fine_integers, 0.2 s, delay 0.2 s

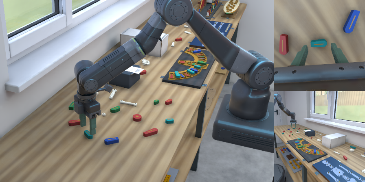R 601 323 42, 0 0 -100, -85 53 0, 58. Base. Camera 35 1392 833, 30 -83 -47, -94 -35 3
60132,32314,4218,15144,-27484,22,5783,0,0,0

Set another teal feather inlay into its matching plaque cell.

60104,32246,4010,15169,-27516,-5,5783,2,-5,-5
